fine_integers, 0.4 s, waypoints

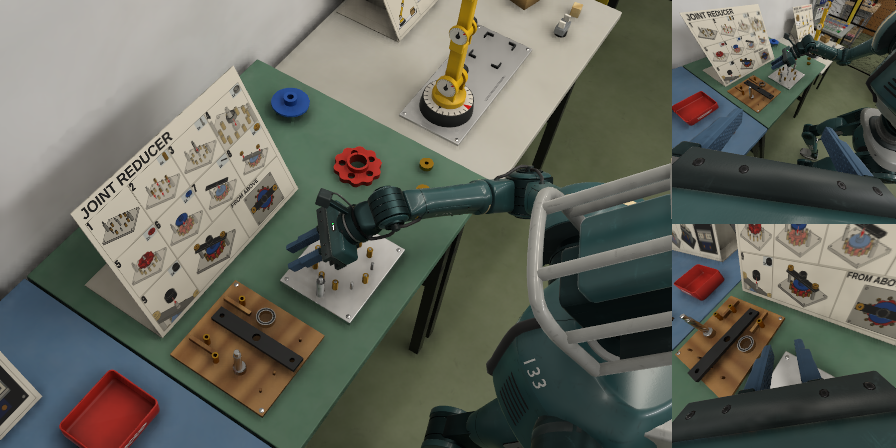R 515 -229 84, 73 27 -64, 34 -94 0, 30. L 368 265 321, 13 -85 -51, -99 -13 -4, 110. Base. Camera 303 569 1363, 10 -57 -82, -97 -24 4
51515,-22869,8357,-26713,-4668,-12601,2998,36762,26539,32112,17100,-15302,10031,11000,0,0,0

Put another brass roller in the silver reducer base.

58980,-15157,8309,-27914,-3921,-11490,3640,36788,26570,32097,17094,-15295,10033,11000,-9,11,-2
